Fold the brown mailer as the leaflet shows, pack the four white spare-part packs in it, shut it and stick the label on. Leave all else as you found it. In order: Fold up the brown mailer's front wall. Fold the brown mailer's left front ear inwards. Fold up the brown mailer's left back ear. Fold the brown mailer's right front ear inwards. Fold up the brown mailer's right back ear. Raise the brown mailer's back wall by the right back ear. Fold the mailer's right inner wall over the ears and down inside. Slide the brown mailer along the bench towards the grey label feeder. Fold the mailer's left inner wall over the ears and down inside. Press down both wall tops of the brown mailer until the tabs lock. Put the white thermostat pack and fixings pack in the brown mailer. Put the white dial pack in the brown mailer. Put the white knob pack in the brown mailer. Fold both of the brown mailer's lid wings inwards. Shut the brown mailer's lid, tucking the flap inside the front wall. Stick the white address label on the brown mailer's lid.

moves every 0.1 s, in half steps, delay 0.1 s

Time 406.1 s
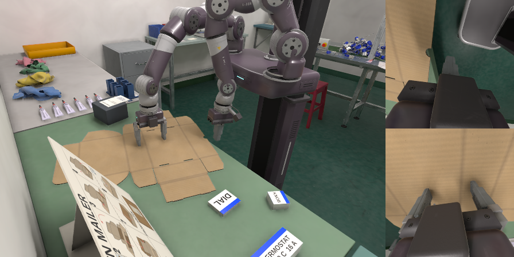C531 R459632454500600500411500454093e491526490 L525636465490599496591510539000e520510468

hold
R506504501
R500492500500502500500
R478490501500514500500
R461494503499526502500
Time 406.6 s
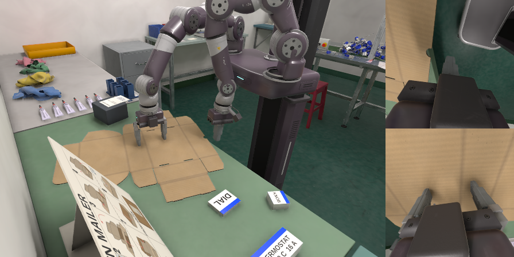C531 R457631454501600500409501458094e490526490 L525636464490599496591510540000e520510468

R472512504499520502500
R494526503
R510522503
R522522506
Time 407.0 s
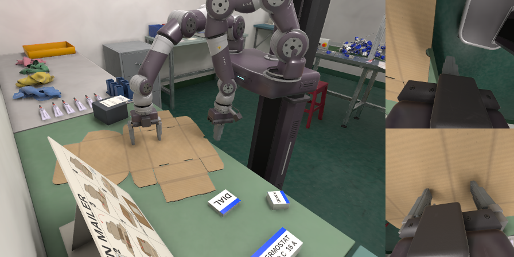C531 R454632454500600500406500466093e489529491 L525636465490599496591511539000e520510468

R533522507500500500500
R541522510
R545522510
R543522509
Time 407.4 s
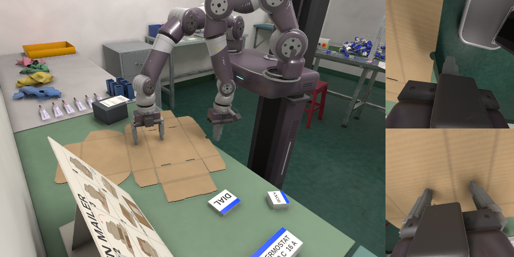C531 R458632455501600500406500465093e491526490 L525636465490599496591510539000e520510468

R533522507
hold
hold
hold
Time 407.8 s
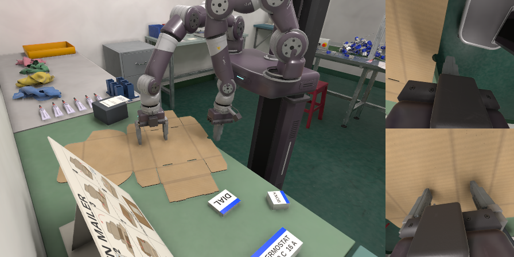C531 R460632455500600500406500465093e491525490 L525636465490599496591510539000e520510468

L493500489496506507500
L482500480494510515500
L478500478494510518500
L482496480494510518500
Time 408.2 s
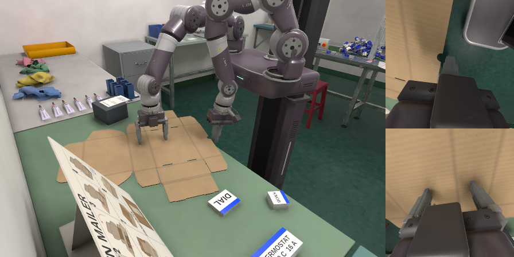C531 R460632455500600500406500465093e491525490 L521636461482598494592519534000e520512466

L487484486
L492472493498502503500
L487464495
L481460493
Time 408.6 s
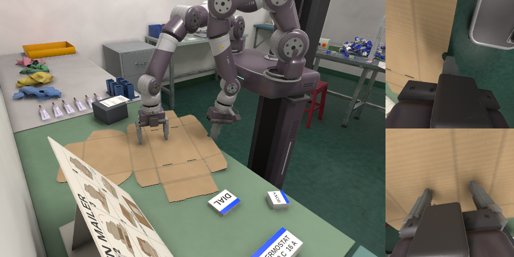C531 R461632455501600500406500466093e492525490 L520631460478597493592523531000e522507464

L471456490
L461456487
L446458482499500506500
L432464477498500508500
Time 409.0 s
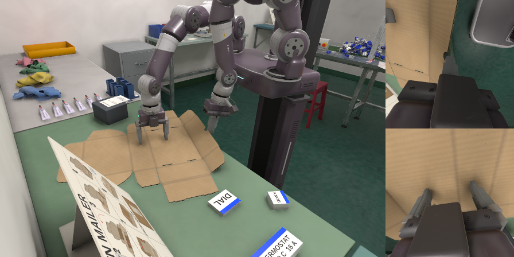C531 R461632455500600499406500466093e491525490 L515622458479597493592523531000e525497462

L420478474498500511500
L420494474498500511500
L424512476498500508500
L426528476
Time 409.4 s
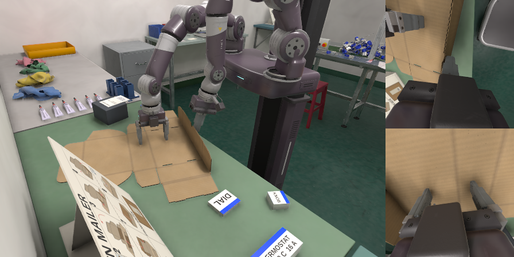C531 R461632455500600500406500466093e492525490 L499620453473596492591528530000e523496458

L439542481
L459540483500498500500
L496508484501490498500
L527486477505480496500
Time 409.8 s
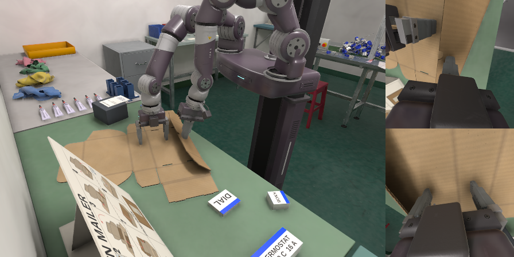C531 R461632455500600499406500466093e492525490 L492625450474596491591527532000e519501456

L560478465507472492500
L581476464509470489500
L590482465507470488500
L592490461508470486500
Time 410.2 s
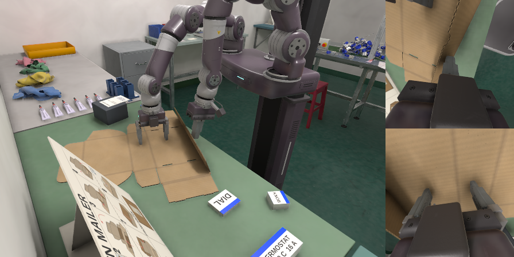C531 R461632455501600500406500466093e492524490 L504621444481598493585520549000e524496451

L588500456508468486500
L583506449508468486500
L572514440508470486500
L560522433508470486500
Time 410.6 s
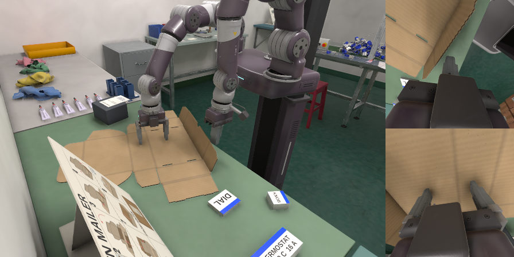C531 R461632455501600500406500466093e492524490 L523622431493600497571507570000e532495436

L545524434507472488500
L534520446505478491500
L521510468503488495500
hold
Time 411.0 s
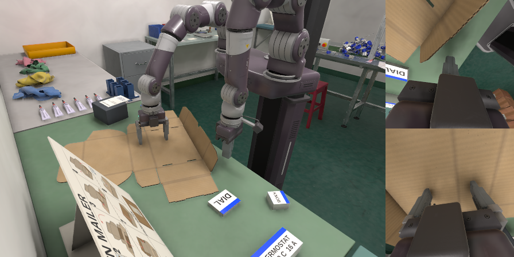C531 R461632455500600500406500466093e492524490 L531626420500600501560500580000e535499423

hold
hold
hold
hold
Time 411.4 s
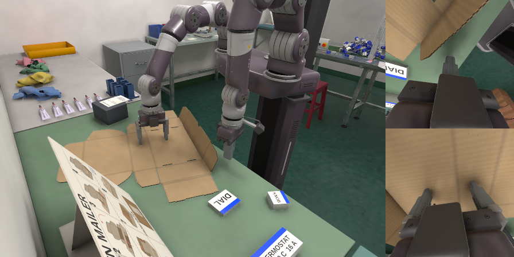C531 R461632455501600500406500466093e492524490 L531626420500600500560500580000e535499424

L475516492496488507500
L447532483490478513500
L430526466490470513500
L420510455494466510500
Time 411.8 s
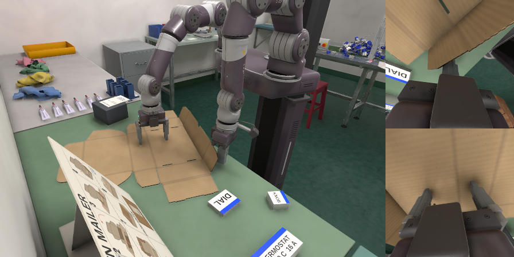C531 R461632455500600500406500466093e492524490 L521631416494600495548507588000e531504424

L410500468500466507500
L404496495504466505500
L409494528505468499500
L424494555508468493500
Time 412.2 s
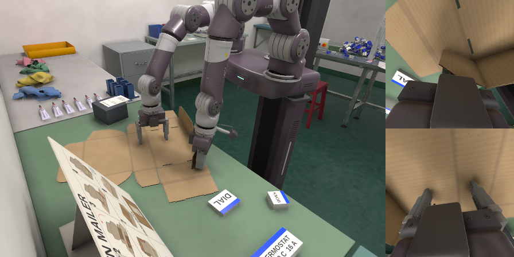C531 R461632455500600500406500466093e492524490 L502630414493600495524506597000e523507428

L450496577508466491500
L477500591508466491500
L505502586506470494500
L526504575504474498500
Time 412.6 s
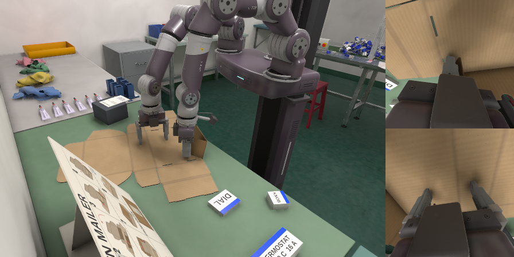C531 R461632455501600500406500466093e492524490 L495630432500600499501501600000e516507439

L529504549502484501500
L523504525
L487502490500496500500
L454498464500492500500
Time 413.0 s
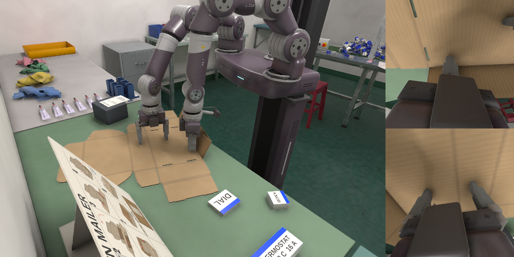C531 R461632455501600500406500466093e492524490 L498631437500600499493501600000e516507443

L434496443500488500500
L429494431498488499500
L436496419498488499500
L447496411497488501500
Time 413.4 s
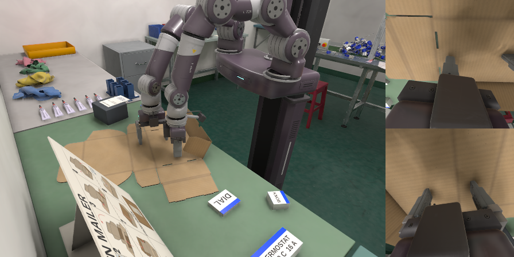C531 R461632455500600500406500466093e492524490 L483630423501600499484501599000e513512436

L457496403497486501500
L462498402497486501500
L466498399497488501500
L467498402497488501500
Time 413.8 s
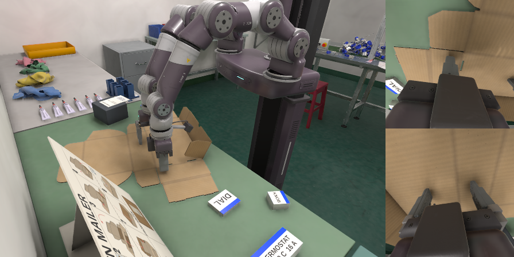C531 R461632455500600500406500466093e492524490 L475630402501600498474502597000e513520425

L470506416497490501500
L477516436497492501500
L488520465
L496518491499498502500
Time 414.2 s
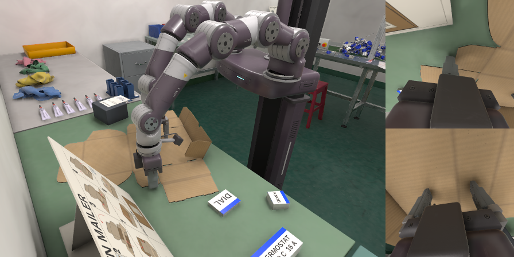C531 R461632455500600500406500466093e492524490 L470633388502600498469502595000e513531419

L495510513
L492504525
L494504522
hold
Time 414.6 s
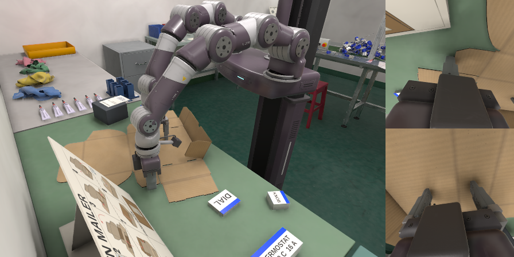C531 R461632455500600500406500466093e492524490 L469634390501600497468503595000e513531420

R511522504
hold
L499502513504500500500
L497494512516500505500
L497484512529500510500
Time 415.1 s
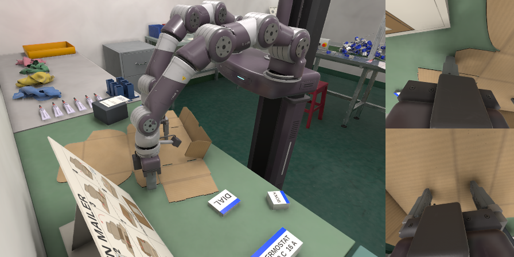C531 R461632455500600500406500466093e492524490 L469634390501600498468502595000e513531419

L496480514535500511500
L495478516533500510500
L495474520521500508500
L492468525
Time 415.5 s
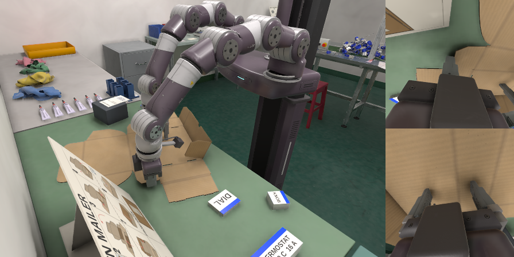C531 R461632455500600500406500466093e492524490 L468629391494598520469479593000e516531414

L489464535494500499500
L486464543482502494500
L482468554477500491500
L481478565476500490500
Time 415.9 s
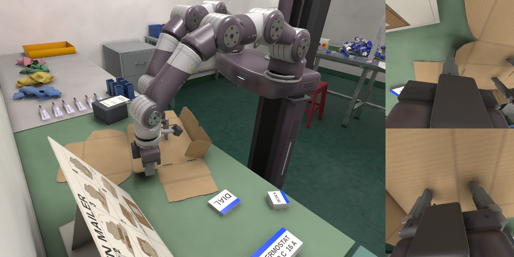C531 R461632455500600500406500466093e491525490 L467620396496599511469488594000e514519421

L476498576482500494500
L474510577
L477524572507500504500
L481544565518500506500
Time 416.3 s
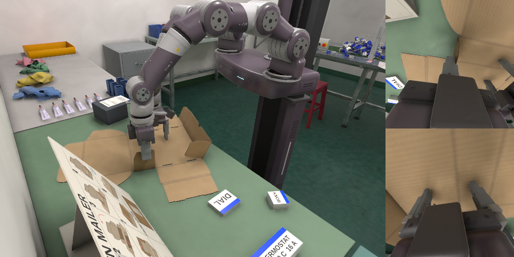C531 R461632455501600500406500466093e492524490 L461620412500600501468499595000e509517432

L483556553519500507500
L492554542515500506500
L516524528
L542490520
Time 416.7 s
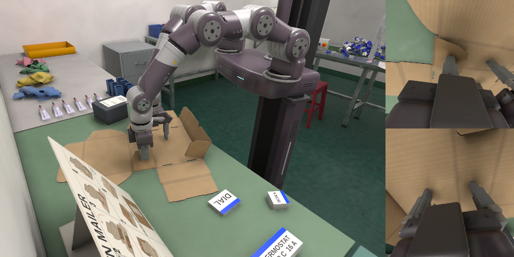C531 R461632455501600500406500466093e492524490 L459631422496599512468487594000e508524433

L558474520
L567476525
R511512504 L560488528
R511500509500502500460 L549500531
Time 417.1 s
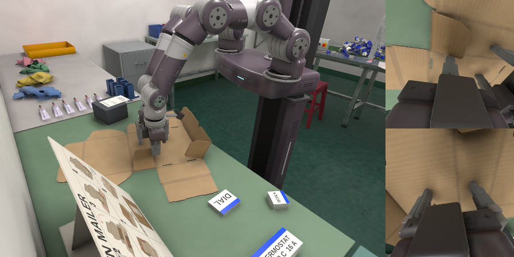C531 R461632455501600500406500466093e492524490 L471626427495599512468487594000e512512435

R511484520500512500460 L542506527
R510468538499524502460 L538506522499502497500
R514470559499530502460 L525508528491500495500
R521486575500532500460 L509512533482500494540
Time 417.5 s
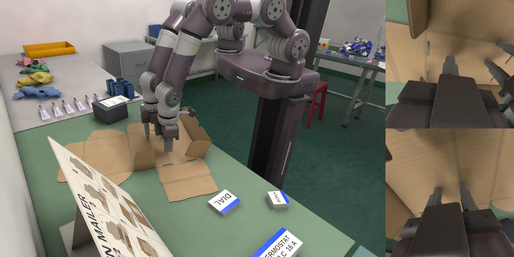C531 R463628460500600500403500477031e492516494 L480628432496599512469488594000e513510439

R523494583500532500485 L501518531482500494540
R524496586500534500500 L499524522487500495540
R525496584501534498500 L500528512492500498540
R526496582501534498500 L502528504497500501540
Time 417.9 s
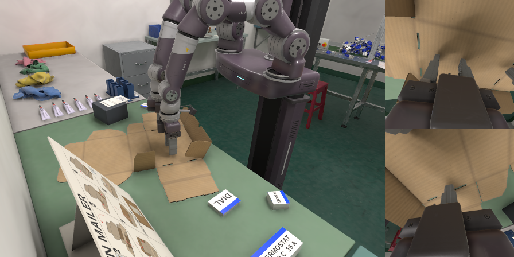C531 R467627478500600499400500502000e491508501 L480632438500600501468500595061e510513445

R527496581500532500500 L502516501500500500518
R525496580500532500500
R518498568501528498500
R514498555501522498500
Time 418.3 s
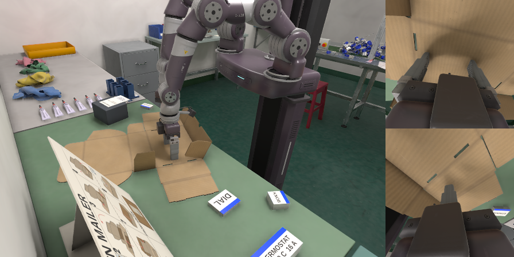C531 R473626495500600499403500526000e489503509 L480633438500600500468500595093e509514445

R510498531501512498500
hold
hold
R498500499502500501500
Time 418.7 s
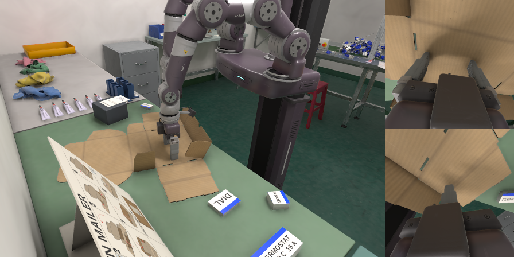C531 R475626501500600499406501533000e489502511 L480633438500600500468500595093e509514445

hold
hold
hold
R514500536500504500500
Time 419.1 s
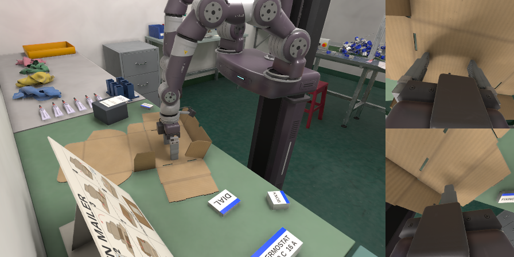C531 R474626501500600500406500534000e489502511 L480633438500600500468500595093e509514445

R530502568501506498500
R548504569
R558504555500502500500
R573506538500502500500
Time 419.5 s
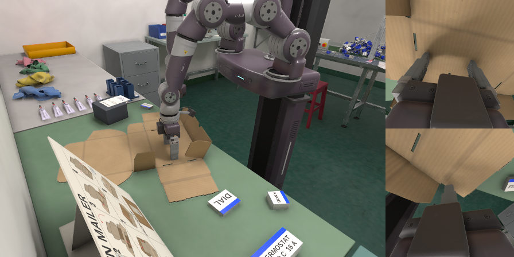C531 R482627513500600500407500536000e488501517 L480633438500600500468500595093e509514445

R587510518500502500500
R579512488499502502500
R541512450495508504500
R495510432492516507500
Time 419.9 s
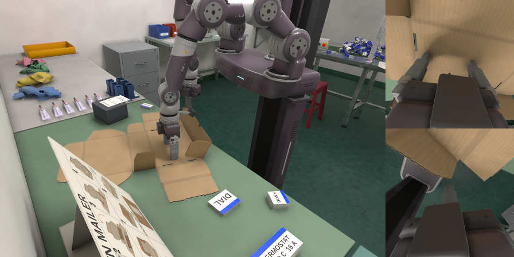C531 R497629515499600500407499538000e493503512 L480633438500600500468500595093e509514445

R452506444491526508500
R424502460492534507500
R413500466494538503500
R420498458496538500500
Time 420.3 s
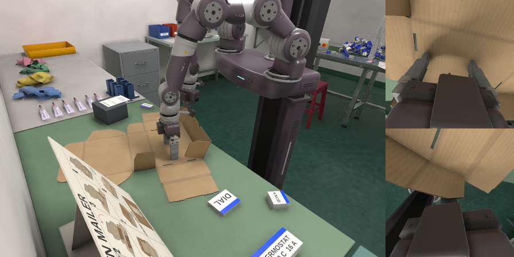C531 R487631503492600495418497557000e493505508 L480633438500600500468500595093e509514445

R436496447497536498500
R451494441498532496500
R472494449500524496500
R490498457500518496500
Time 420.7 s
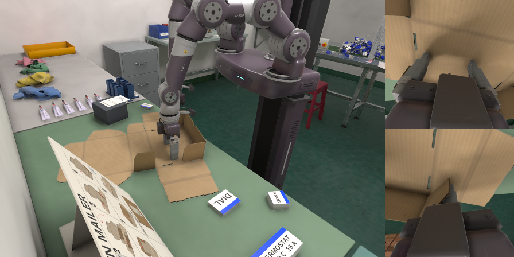C531 R475630494493600494433500574000e491505506 L480633438500600500468500595093e509514445

R502500462503514495500
R501498466503514495500
R507498460503518495500
R523502444504528493500
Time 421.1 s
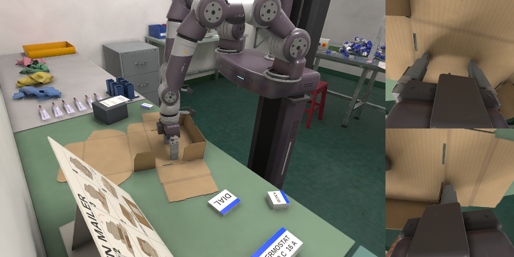C531 R474629484497600497444501583000e493507500 L480633438500600500468500595093e509514445

R542504436504534493500
R557504445502534497500
R560504465501528498500
R547504483498514499500
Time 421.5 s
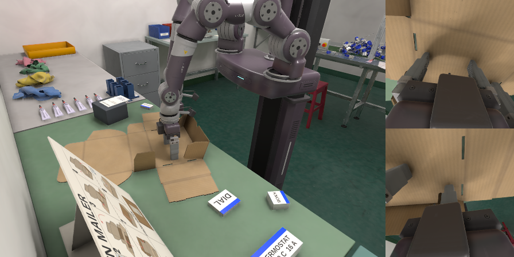C531 R484630472500600500465500594000e501509492 L480633438500600500468500595093e509514445

R516504496498504499500
R469500501
R427496502
R405496507502500501500
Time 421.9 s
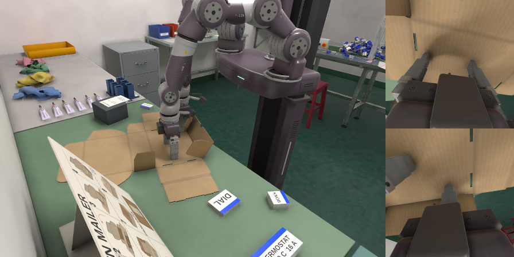C531 R483630471500600500469500595000e498510493 L480633438500600500468500595093e509514445

R398496517
R400498532
R405498544502500501500
R407498552
